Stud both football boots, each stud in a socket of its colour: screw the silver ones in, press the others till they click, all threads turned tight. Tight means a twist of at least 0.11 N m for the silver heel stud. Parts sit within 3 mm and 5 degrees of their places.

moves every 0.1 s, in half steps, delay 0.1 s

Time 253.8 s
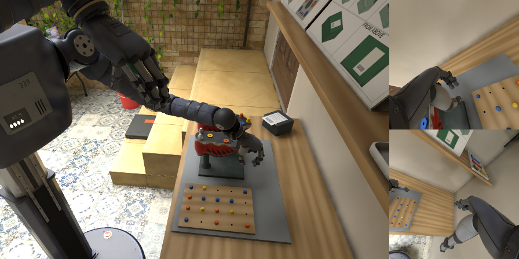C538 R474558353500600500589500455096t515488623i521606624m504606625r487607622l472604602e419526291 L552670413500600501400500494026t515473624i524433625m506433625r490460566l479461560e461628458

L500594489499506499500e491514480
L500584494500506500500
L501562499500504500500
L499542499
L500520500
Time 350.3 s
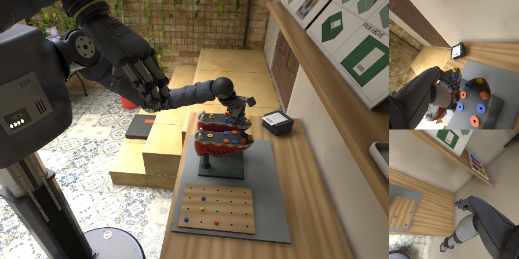C538 R474558353500600500589500455096t515488623i521606624m504606625r487607622l472604602e419526291 L542649452500600499440499420008t515465624i524442626m507443625r490458558l478459553e457630461

hold
hold
hold
L496516499501498499500
L494530497
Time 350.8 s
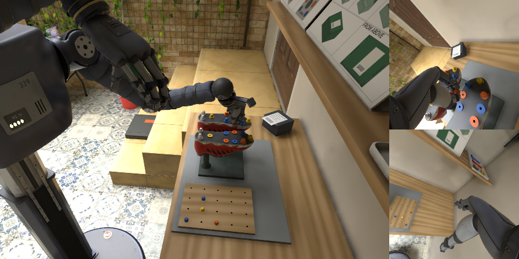C538 R474558353500600500589500455096t515488623i521606624m504606625r487607622l472604602e419526291 L542650452500600499440499420008t515465624i524443626m506443625r490458557l478459552e457630461

L497530497
L499520499
L500516500
L500514500
L499508501501500501500
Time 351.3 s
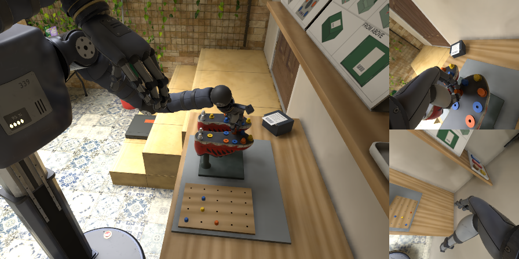C538 R474558353500600500589500455096t515488623i521606624m504606625r487607622l472604602e419526291 L542656451500600500440500420008t515465624i524443626m506443625r490458557l478459552e455632461

hold
L500502500
hold
Lt500495499i499504499m500502500
Lt500498500i500501500m500501500
L500500500t500501500i500499500m500499500
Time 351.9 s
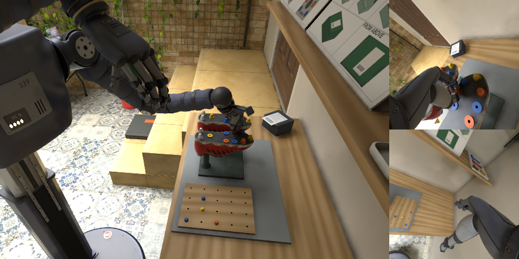C538 R474558353500600500589500455096t515488623i521606624m504606625r487607622l472604602e419526291 L542657451500600500440500420008t515466624i524443626m506444625r490458557l478459552e455632460

L500498500t500502500i500498500m500498500
L500496500t500503500i500496500m500496500
L500488500t500504500i500495500m500495500
L497482500i500494500m500494500r500501504l500501502
L490480496i500497500l501502503
L483484489l501501505
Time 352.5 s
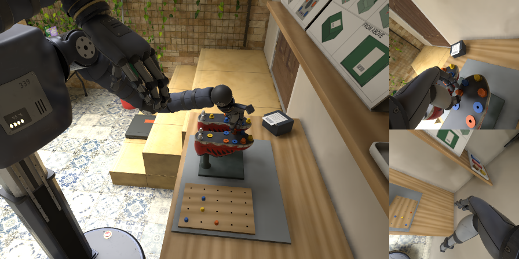C538 R474558353500600500589500455096t515488623i521606624m504606625r487607622l472604602e419526291 L542655451500600500441500420019t515470625i524437626m506438625r490458558l478459553e455632461

L480494489r500500502
L483504489m501500500r500500502l500500503
L490512493
L497520497r500500502l500500502
L499528499
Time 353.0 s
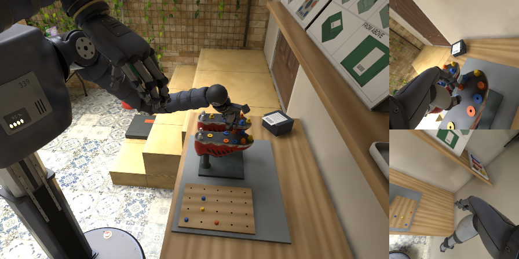C538 R474558353500600500589500455096t515488623i521606624m504606625r487607622l472604602e419526291 L538654449500600501441501420021t515471625i524436626m506435625r490459563l479461558e453633461

L499540499i500499500r500500502
L499540499i500498500r500501501
L497538497
Li500497501r500501501
Li500497502
